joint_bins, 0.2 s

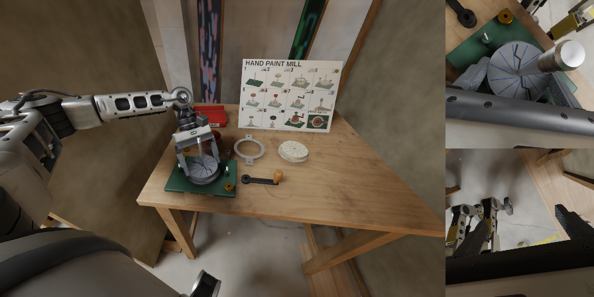R joints 17 131 -22 131 121 -66 20, 269 -380 155, 0 0 -100, 0 -100 0, 110. L joints 77 63 -85 99 -62 85 -92, 374 226 54, -33 -47 -82, -82 57 0, 95. Torso joints 373. Base. Head 25 42. Camera 116 35 412, 67 31 -67, 42 -91 0

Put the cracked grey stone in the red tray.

129 128 127 128 128 128 128 255 132 129 131 130 131 133 132 192 128 128 128 128 128 128
